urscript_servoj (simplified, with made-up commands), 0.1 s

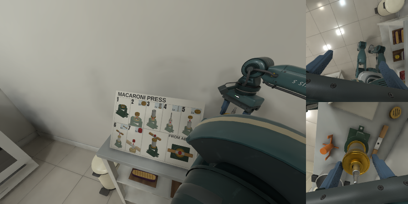R joints 79 143 -69 123 -75 97 102, 95 -537 202, 0 0 -100, 87 -50 0, 69. L joints -9 133 46 102 -39 104 -138, 323 263 416, 0 0 -100, 0 -100 0, 110. Torso joints 361. Base. Head -45 32. Camera 93 -64 490, 60 -60 -53, -71 -71 0
right: servoj([1.3847, 2.5024, -1.2058, 2.1485, -1.3021, 1.6977, 1.7802])
right: rq_move(95)
left: servoj([-0.1653, 2.3285, 0.8105, 1.7889, -0.6844, 1.8226, -2.4143])
left: rq_move(0)
set_torso([0.361])
set_base([0.000, 0.000, 0.0000])
set_head([-0.7850, 0.5590])

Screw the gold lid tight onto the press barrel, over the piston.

right: servoj([1.4348, 2.4900, -1.2129, 2.1515, -1.3230, 1.7398, 1.4424])
left: servoj([-0.1652, 2.3277, 0.8101, 1.7906, -0.6851, 1.8217, -2.4138])
